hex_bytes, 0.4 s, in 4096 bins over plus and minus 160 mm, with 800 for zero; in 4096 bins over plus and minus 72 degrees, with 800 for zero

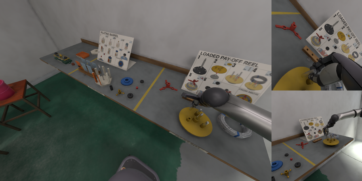R 323 424 276, 0 100 0, 62 0 78, 3, tips 13 29 104, 20 47 106, 6 43 104, -8 34 49. Base. Head 32 48. Camera 549, 0 74 67, 100 0 0

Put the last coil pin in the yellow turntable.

78C66B8587FE7FE7D7FFF8008008008008008007F880D8078008107F3800800800800800
